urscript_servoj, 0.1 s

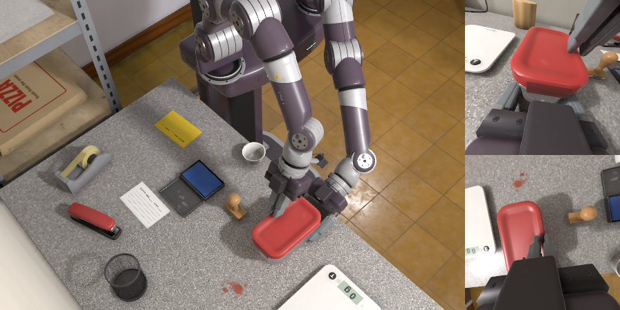R joints 12 16 40 84 -39 40 109, 455 -364 96, 3 -42 -91, -100 0 -3, 11. L joints -34 76 34 16 92 51 -120, 500 -321 18, -1 -94 -34, -100 1 0, 77. Torso joints 762. Camera 912 -819 1233, -46 35 -82, 66 75 -6
servoj([0.2061, 0.2815, 0.7033, 1.4625, -0.6829, 0.6897, 1.9105]) # right
rq_move(226) # right
servoj([-0.5979, 1.3326, 0.5866, 0.2723, 1.6047, 0.8939, -2.0986]) # left
rq_move(47) # left
set_torso([0.762])

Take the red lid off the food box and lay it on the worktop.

servoj([0.2059, 0.2505, 0.6696, 1.4739, -0.6445, 0.7334, 1.8611]) # right
rq_move(254) # right
servoj([-0.5976, 1.3329, 0.5858, 0.2731, 1.6036, 0.8942, -2.0970]) # left
rq_move(73) # left
